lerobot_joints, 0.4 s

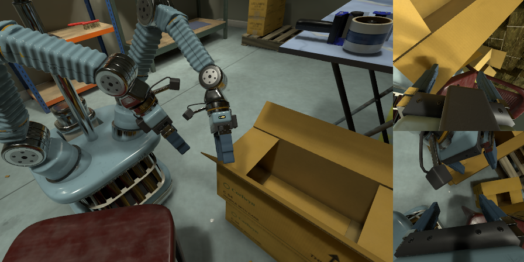R joints -59 25 -25 100 -1 43 145, 483 85 601, 31 33 -89, 91 -39 18, 94. L joints -5 17 -4 108 27 25 23, 597 153 545, 53 -45 -72, 55 -47 69, 94. Torso joints 112. Camera 835 -176 983, -55 53 -64, 73 67 -7
{"right_j1.pos": -58.7, "right_j2.pos": 24.8, "right_j3.pos": -25.3, "right_j4.pos": 99.7, "right_j5.pos": -0.5, "right_j6.pos": 42.6, "right_j7.pos": 144.7, "right_grip.pos": 99, "left_j1.pos": -4.6, "left_j2.pos": 17.5, "left_j3.pos": -4.4, "left_j4.pos": 107.6, "left_j5.pos": 26.9, "left_j6.pos": 24.8, "left_j7.pos": 22.7, "left_grip.pos": 100, "t1.pos": 111.5}

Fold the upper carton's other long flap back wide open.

{"right_j1.pos": -58.7, "right_j2.pos": 24.7, "right_j3.pos": -25.3, "right_j4.pos": 99.8, "right_j5.pos": -0.5, "right_j6.pos": 42.5, "right_j7.pos": 144.7, "right_grip.pos": 99, "left_j1.pos": -4.8, "left_j2.pos": 17.4, "left_j3.pos": -3.7, "left_j4.pos": 109.8, "left_j5.pos": 27.6, "left_j6.pos": 22.8, "left_j7.pos": 22.3, "left_grip.pos": 100, "t1.pos": 111.6}
